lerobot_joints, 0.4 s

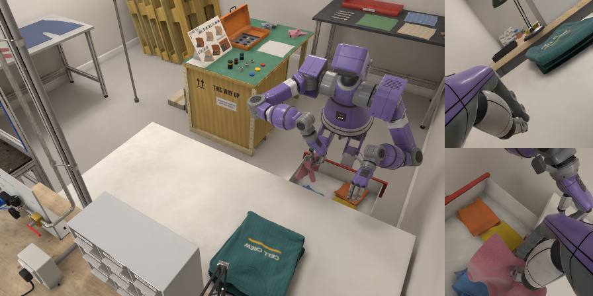R joints 99 35 -72 119 86 -77 -13, 385 -5 951, 2 -17 -98, -7 98 -17, 0, tips 16 44 122, 21 59 125, 4 58 125, -13 54 122. L joints 24 36 -9 139 8 -71 34, 468 212 903, 37 0 -93, -93 1 -37, 0, tips 14 -43 124, 21 -52 126, 4 -51 125, -13 -51 122. Torso joints 413. Base. Camera 1580 289 2067, -62 -42 -67, -55 83 -2
{"right_j1.pos": 99.3, "right_j2.pos": 34.5, "right_j3.pos": -72.1, "right_j4.pos": 119.0, "right_j5.pos": 85.9, "right_j6.pos": -77.1, "right_j7.pos": -13.0, "right_grip.pos": 0, "right_thumb_x.pos": 16.1, "right_thumb_y.pos": 44.1, "right_thumb_z.pos": 122.1, "right_index_x.pos": 21.3, "right_index_y.pos": 58.6, "right_index_z.pos": 125.3, "right_middle_x.pos": 4.2, "right_middle_y.pos": 57.6, "right_middle_z.pos": 124.6, "right_ring_x.pos": -12.7, "right_ring_y.pos": 53.9, "right_ring_z.pos": 121.6, "left_j1.pos": 23.8, "left_j2.pos": 36.1, "left_j3.pos": -9.2, "left_j4.pos": 138.8, "left_j5.pos": 8.1, "left_j6.pos": -70.6, "left_j7.pos": 33.6, "left_grip.pos": 0, "left_thumb_x.pos": 14.5, "left_thumb_y.pos": -42.5, "left_thumb_z.pos": 124.3, "left_index_x.pos": 21.5, "left_index_y.pos": -52.1, "left_index_z.pos": 126.1, "left_middle_x.pos": 3.8, "left_middle_y.pos": -51.2, "left_middle_z.pos": 125.3, "left_ring_x.pos": -12.6, "left_ring_y.pos": -50.7, "left_ring_z.pos": 121.7, "t1.pos": 413.3, "forward.pos": 0.0, "left.pos": 0.0, "turn_left.pos": 0.0}

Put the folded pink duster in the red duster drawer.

{"right_j1.pos": 98.5, "right_j2.pos": 35.0, "right_j3.pos": -77.8, "right_j4.pos": 133.0, "right_j5.pos": 78.4, "right_j6.pos": -80.9, "right_j7.pos": 2.8, "right_grip.pos": 0, "right_thumb_x.pos": 17.0, "right_thumb_y.pos": 53.9, "right_thumb_z.pos": 118.0, "right_index_x.pos": 20.6, "right_index_y.pos": 49.1, "right_index_z.pos": 122.0, "right_middle_x.pos": 4.7, "right_middle_y.pos": 55.6, "right_middle_z.pos": 123.4, "right_ring_x.pos": -12.7, "right_ring_y.pos": 54.0, "right_ring_z.pos": 121.5, "left_j1.pos": 23.8, "left_j2.pos": 36.1, "left_j3.pos": -9.2, "left_j4.pos": 138.8, "left_j5.pos": 8.0, "left_j6.pos": -70.7, "left_j7.pos": 33.6, "left_grip.pos": 0, "left_thumb_x.pos": 14.6, "left_thumb_y.pos": -46.4, "left_thumb_z.pos": 123.0, "left_index_x.pos": 20.8, "left_index_y.pos": -49.0, "left_index_z.pos": 125.1, "left_middle_x.pos": 3.8, "left_middle_y.pos": -50.8, "left_middle_z.pos": 125.1, "left_ring_x.pos": -12.6, "left_ring_y.pos": -50.6, "left_ring_z.pos": 121.7, "t1.pos": 413.3, "forward.pos": 0.1, "left.pos": 0.0, "turn_left.pos": 0.0}
